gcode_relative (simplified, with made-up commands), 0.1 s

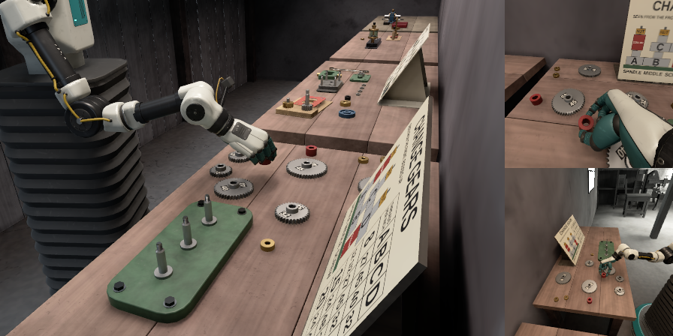R 602 -223 922, 27 49 -83, 88 -48 0, 15, tips 15 25 124, 15 67 125, 7 44 67, -10 40 59, -21 40 54. Base. Camera 659 -1182 1354, -8 90 -44, 100 8 -3

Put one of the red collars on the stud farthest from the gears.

G91 G1 X-4.7 Y-13.5 Z17.0 A0.0 B0.4 C-2.7 S0.0
M100 (middle) 0.0 0.0 -1.3
M100 (little) -0.1 0.2 -1.1
